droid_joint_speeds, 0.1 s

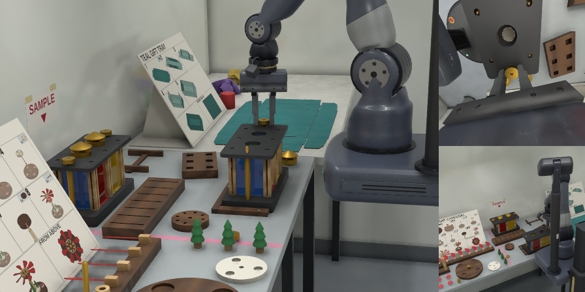R joints 14 18 121 0 40 -113, 335 -68 149, 0 0 -100, 99 16 0, 27. Torso joints 536. Base. Camera 36 1616 620, 23 -93 -30, -97 -23 -3

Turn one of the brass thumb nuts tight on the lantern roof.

[0.03, 0.00, 0.00, 0.05, 0.00, 2.12, 0.81, 0.000, 0.000, 0.000, 0.00]
